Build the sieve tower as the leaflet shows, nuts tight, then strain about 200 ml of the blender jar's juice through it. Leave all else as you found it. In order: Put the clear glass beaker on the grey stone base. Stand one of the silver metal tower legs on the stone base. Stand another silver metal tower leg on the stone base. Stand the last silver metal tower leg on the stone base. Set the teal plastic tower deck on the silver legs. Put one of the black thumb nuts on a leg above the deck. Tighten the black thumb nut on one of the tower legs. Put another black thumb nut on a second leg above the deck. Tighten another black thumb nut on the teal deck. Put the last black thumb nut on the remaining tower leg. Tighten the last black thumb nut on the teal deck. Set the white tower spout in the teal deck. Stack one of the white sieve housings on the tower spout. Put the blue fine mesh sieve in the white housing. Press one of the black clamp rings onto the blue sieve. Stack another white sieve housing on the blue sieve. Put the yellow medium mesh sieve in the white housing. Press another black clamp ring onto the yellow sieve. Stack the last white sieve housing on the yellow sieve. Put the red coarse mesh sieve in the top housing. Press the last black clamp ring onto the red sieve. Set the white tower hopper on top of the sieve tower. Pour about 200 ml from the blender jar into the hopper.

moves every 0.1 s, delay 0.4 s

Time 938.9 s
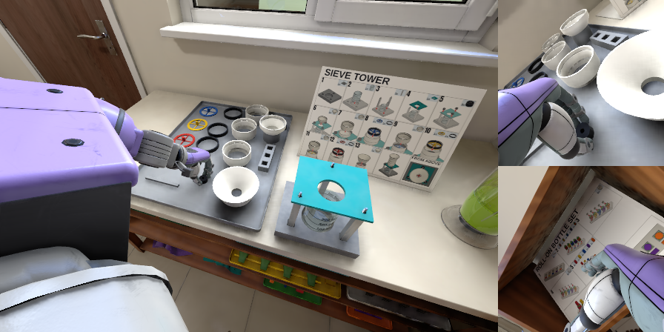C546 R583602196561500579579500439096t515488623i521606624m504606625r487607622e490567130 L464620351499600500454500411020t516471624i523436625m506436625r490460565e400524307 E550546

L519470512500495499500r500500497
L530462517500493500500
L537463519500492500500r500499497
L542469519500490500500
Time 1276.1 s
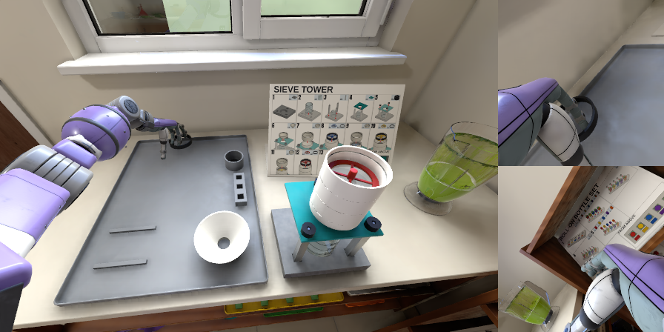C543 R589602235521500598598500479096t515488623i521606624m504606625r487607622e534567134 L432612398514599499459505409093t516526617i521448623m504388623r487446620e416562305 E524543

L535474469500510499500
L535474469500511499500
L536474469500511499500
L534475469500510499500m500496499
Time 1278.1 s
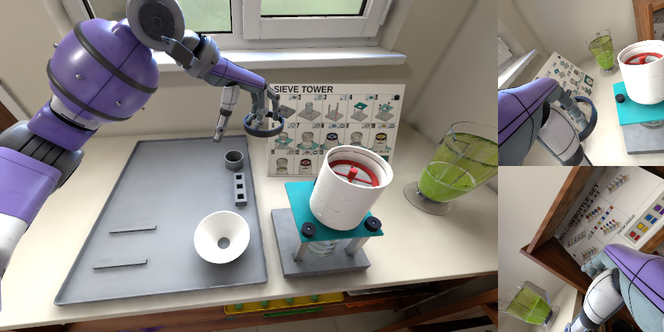C543 R589602235521500598598500479096t515488623i521606624m504606625r487607622e534567134 L503554334514599491410509458094t516526617i521447624m503388623r487446620e416553308 E524543

L539491466500511499500m497494498
L539496466500511499500m496494498
L537500467500510499500m496494498
L526509477500507499500
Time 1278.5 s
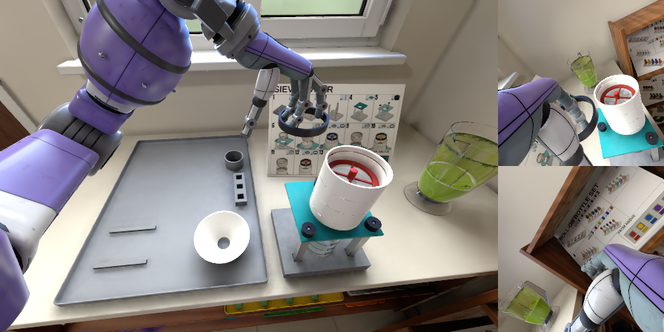C543 R589602235521500598598500479096t515488623i521606624m504606625r487607622e534567134 L518544320514598489405510472094t516526617i521448624m506387624r488446620e431549316 E524543

L511517489499504499500m499494498
L502513497m501494498
Lm504494498
hold
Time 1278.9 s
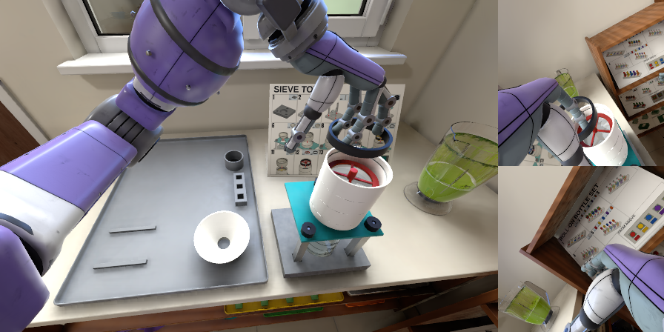C543 R589602235521500598598500479096t515488623i521606624m504606625r487607622e534567134 L534543306512598488401511487094t516526617i521447624m502387623r488446620e448547319 E524543

Lm503494498
L500500500
Lm499494499
L500502500501500504500m497494498
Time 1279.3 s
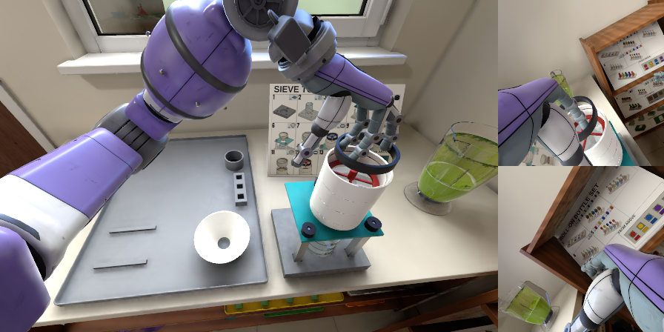C543 R589602235521500598598500479096t515488623i521606624m504606625r487607622e534567134 L536547305513598486401511489094t516526617i521447624m504387623r488446620e450551319 E524543

L501506500501500511500m496494498
L501509500501500512500m496494498
L501511499
L500510500m499494498
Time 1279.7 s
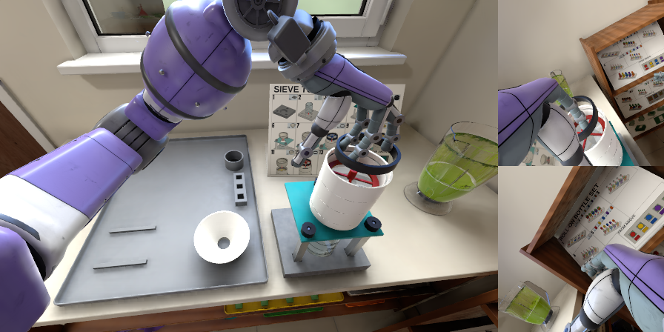C543 R589602235521500598598500479096t515488623i521606624m504606625r487607622e534567134 L536547305512598487401511489094t516526617i521447624m505387624r488446620e450551319 E524543

L499506500i500504498m502494498
L499503500m504494498
L499503500
L500503500m503494498r500502499
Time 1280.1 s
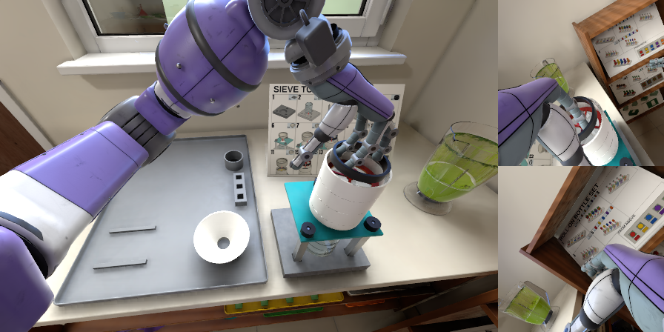C543 R589602235521500598598500479096t515488623i521606624m504606625r487607622e534567134 L536551304500599488401499489095t516526617i521447624m502387623r488447620e453548319 E524543

L502502500m501494498
L502501500500500499500m499494498r501503499
L501503500500500497500m496494498
L499505500500500495500i500502500
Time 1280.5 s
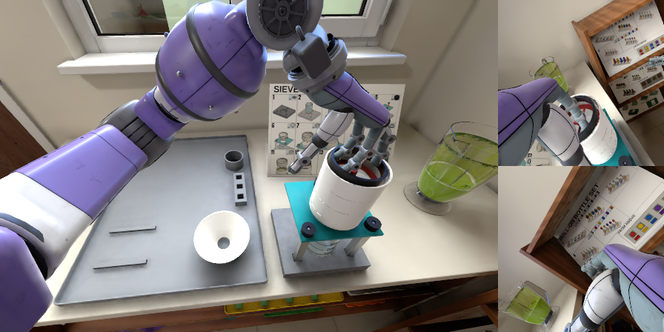C543 R589602235521500598598500479096t515488623i521606624m504606625r487607622e534567134 L535553304500599488401499489094t516526617i521448623m505388623r488446620e453549319 E524543

L498506501500500495500m496494498r500502499
L499506501500501496500
L499508500i499503498m499494498
L499508500i499504498m501494498
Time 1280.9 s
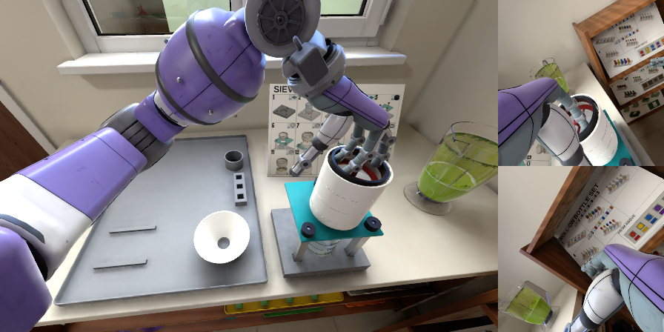C543 R589602235521500598598500479096t515488623i521606624m504606625r487607622e534567134 L536554304503599488401502489093t516526617i521448623m504388623r489447620e452551319 E524543

L499507500m503494499
L500505500i500502499m504494498
hold
L500501500
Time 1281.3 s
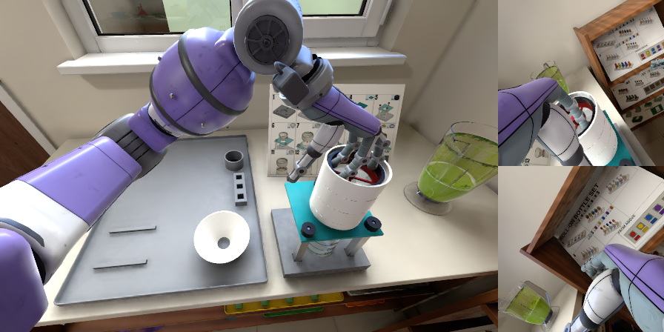C543 R589602235521500598598500479096t515488623i521606624m504606625r487607622e534567134 L536557304508599488401506490094t516526617i521448624m502388623r489448619e449554318 E524543

Lm499494499
Lm497495499
Li500497500m497499501r501497500
Li499497500m499500500
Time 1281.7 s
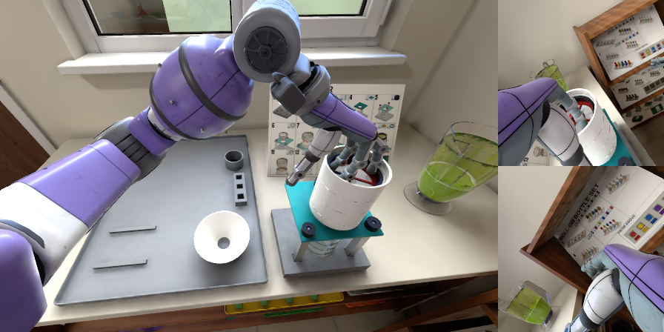C543 R589602235521500598598500479096t515488623i521606624m504606625r487607622e534567134 L536558305508599488401506490094t516526617i521448623m506388623r489447620e448556317 E524543

Li499497500
Li500497501r500497500
Li501496501r499497500
Li501496501r499497500
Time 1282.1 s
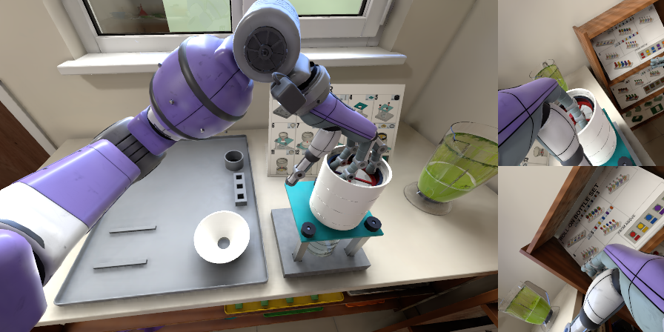C543 R589602235521500598598500479096t515488623i521606624m504606625r487607622e534567134 L535558305508599488401506490095t516526617i521446623m504388624r489446619e448556317 E524543

hold
Li500499500
Lr500501500
hold
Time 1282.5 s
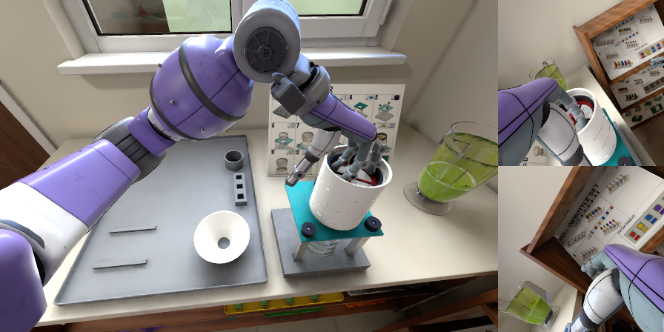C543 R589602235521500598598500479096t515488623i521606624m504606625r487607622e534567134 L535559305507599488401506490096t516526617i520442624m504388624r489442619e448556317 E524543

Lm499499500
hold
hold
L499499500m499500500
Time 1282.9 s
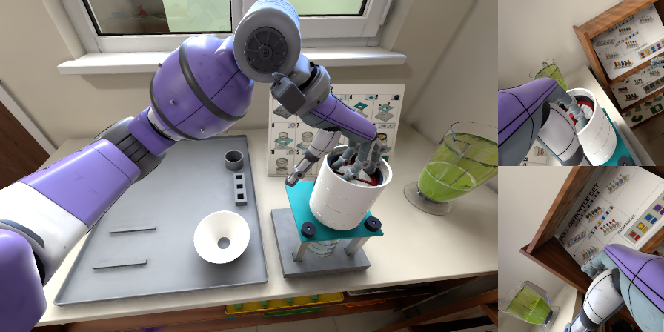C543 R589602235521500598598500479096t515488623i521606624m504606625r487607622e534567134 L535559305507599488401506490096t516526617i521441624m504388624r489442619e448556317 E524543

L498495500
L498476500m499500500r500499501
L499460500i500500501r499499501
L500468499r499499501
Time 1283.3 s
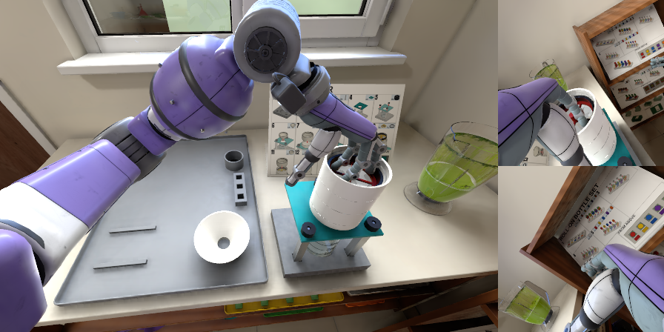C543 R589602235521500598598500479096t515488623i521606624m504606625r487607622e534567134 L535559304507599488401506490096t516526617i521441624m503388624r489442619e448556317 E524543

Lr499499501
hold
L500500501
L499499501t499482507i501479503m502513502r499480503
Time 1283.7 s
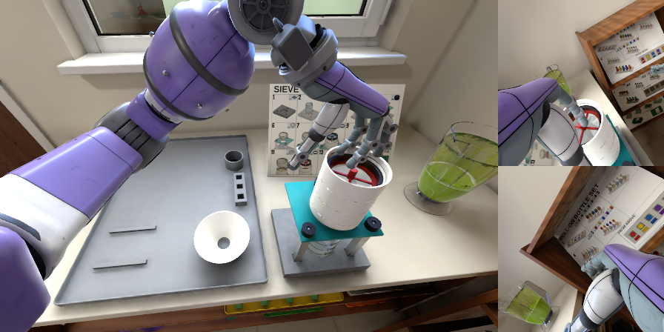C543 R589602235521500598598500479096t515488623i521606624m504606625r487607622e534567134 L535547304508599488401506490096t516526617i521440625m502388624r488441620e450550319 E524543

L492497504501503500500t499484507i500459501m502508502r500460502
L482496508502507500500t499493503i500455496m501499499r500457498
L469497514502512501500t500507495i500470492m500488494r501469494
L458499517503516502500t500513492i500478489m500486492r500475489
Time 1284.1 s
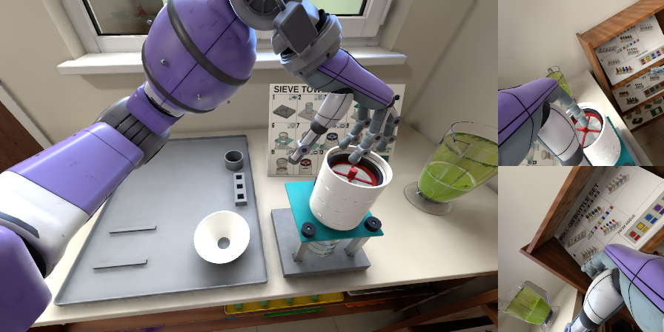C543 R589602235521500598598500479096t515488623i521606624m504606625r487607622e534567134 L535546304507599488401506490096t516526617i521440625m502388624r487440621e451548319 E524543

L453504514504518502500t501516490i500480487m500486491r500479488
L454511508504518501500t498515489i500481486m500488491r500481487
L457521503503517501500t500510492m500488491
L461531500503515501500r500494495e463515483
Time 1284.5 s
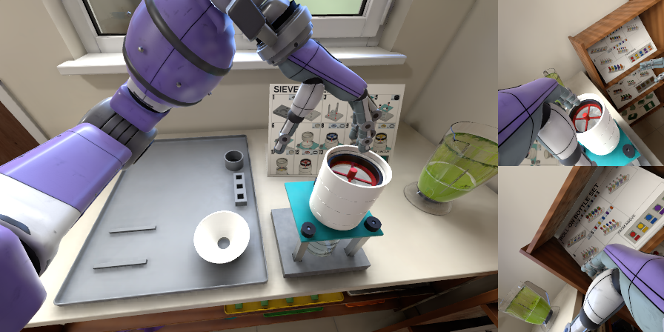C543 R589602235521500598598500479096t515488623i521606624m504606625r487607622e534567134 L525545309505599490400506503096t516518620i521392622m504388622r487392620e445548319 E524543

L469540498502512502500t500502497e466517481
L475547496502510501500e468519478
L480550495502509501500e470519476
L481550494502508501500
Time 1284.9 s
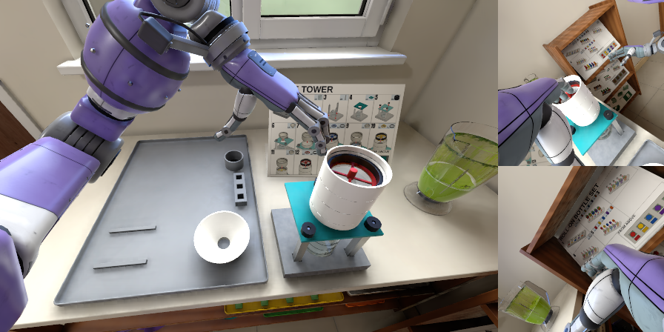C543 R589602235521500598598500479096t515488623i521606624m504606625r487607622e534567134 L506552312502600494404504529096t515535608i521371607m504372610r487370606e431552315 E524543

L480551493501507500500
L480550492501507500500
L480550492502508500500
L482548492502507500500
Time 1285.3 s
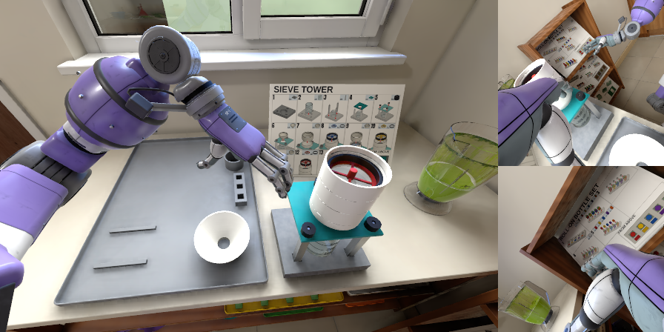C543 R589603235521500598598500479096t515488623i521606624m504606625r487607622e534568134 L495572311500600498410501543096t515536606i521370607m504370608r487369605e416560306 E524543

L486541493501505500500
L492529496501503500500
L497516498
hold
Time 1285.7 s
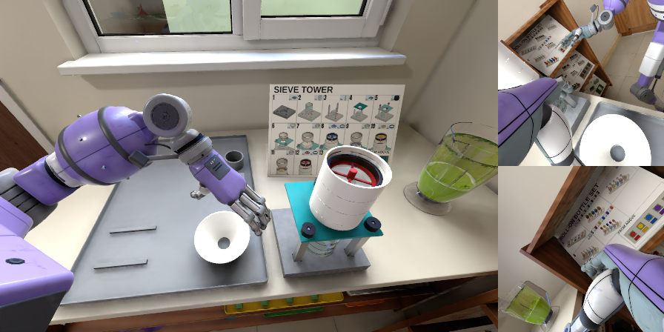C543 R589603235521500598598500479096t515488623i521606624m504606625r487607622e534568134 L486596307501600500415501553096t515536606i521370607m504369608r487369605e403565292 E524543

hold
hold
L500506501499500501500
L500513501
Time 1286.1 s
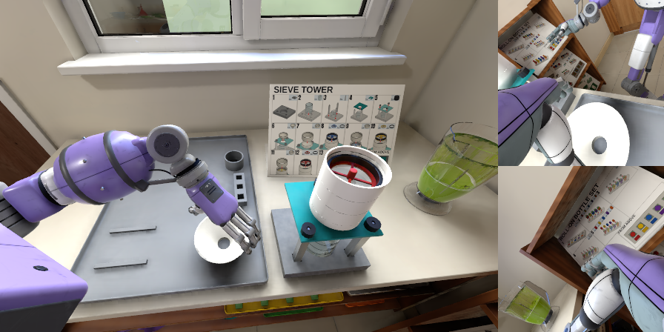C543 R589603235521500598598500479096t515488623i521606624m504606625r487607622e534568134 L483604306501600501417500556096t515536606i521370607m504369608r487369605e401566289 E524543

L500517501
L500517500
L500513499
L500509500
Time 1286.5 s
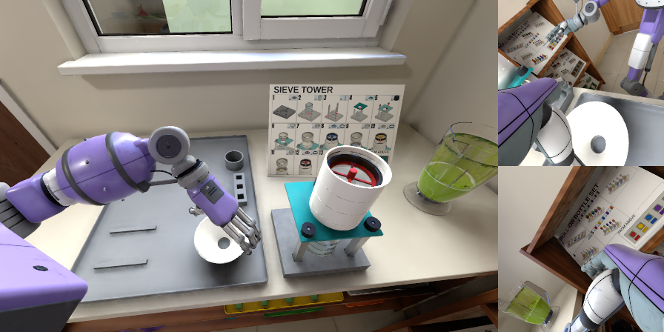C543 R589603235521500598598500479096t515488623i521606624m504606625r487607622e534568134 L483606306500600500417500556096t515536606i521370607m504369608r487369605e401567289 E524543

hold
hold
L500500500
hold
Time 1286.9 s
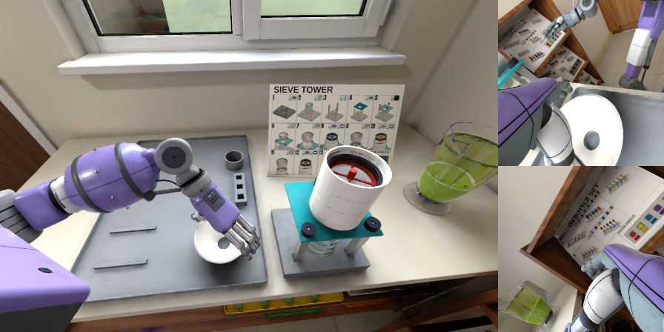C543 R589603235521500598598500479096t515488623i521606624m504606625r487607622e534568134 L483613306500600500417500556096t515536606i521370607m504369608r487369605e401569288 E524543

Lt500498503i500503503m500504503r500504503
Lt500496505i500505505m500506505r500506505
Lr500506505
Lt500496503i500506504m500505504r500505504
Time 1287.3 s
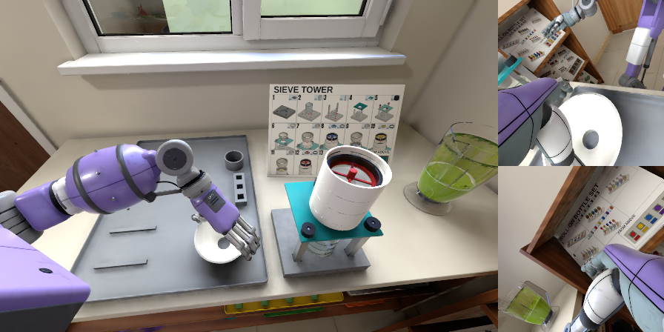C543 R589603235521500598598500479096t515488623i521606624m504606625r487607622e534568134 L483613306500600500417500556096t515536606i521370607m504369608r487369605e402569287 E524543

Lt500497502i500506504m500505504r500506504
Lt500496502i500505504m500505504r500505504
Lt500497502i500503503m500505504r500505504
Lt500497502i500504503m500505504r500505503
